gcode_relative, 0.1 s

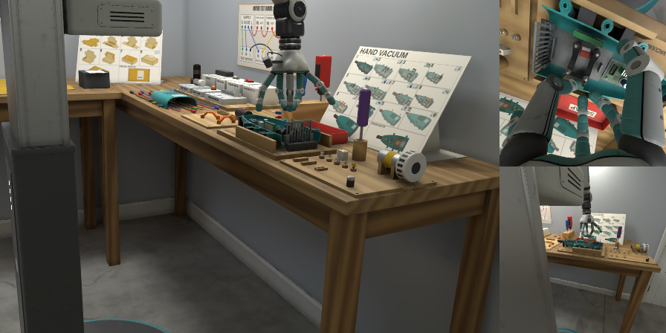R 549 -43 960, 0 -10 -99, 54 84 -8, 18, tips 0 -19 147, 82 -27 147, 11 15 147, -8 11 147, -110 -36 130. Base. Camera -221 -1229 1179, 46 84 -27, 88 -47 4

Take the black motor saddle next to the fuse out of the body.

G91 G1 X0.3 Y0.1 Z-0.5 A0.0 B0.2 C1.0 S18.1
